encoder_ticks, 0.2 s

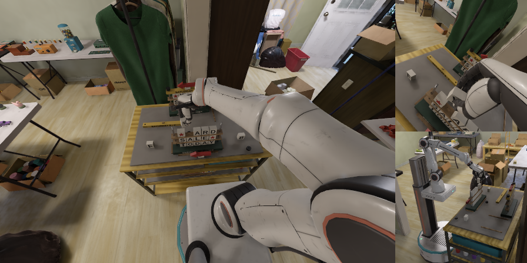R joints -14 -17 133 4 32 -18, 486 162 280, -2 10 -100, 96 28 1, 21, tips 21 44 176, 33 87 177, 9 86 177, -14 61 79, -31 59 72. Torso joints 540. Base. Head -6 53. Camera 14 149 798, 60 -7 -80, -11 -99 0
1886,1851,3560,2098,2413,1847,21,21,44,176,33,87,177,9,86,177,-14,61,79,-31,59,72,540,0,0,2048,1978,2651

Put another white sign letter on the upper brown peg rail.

1858,1834,3589,1925,2385,2108,7,23,68,168,31,75,174,9,73,172,-14,61,79,-30,59,72,540,0,0,2048,1978,2651
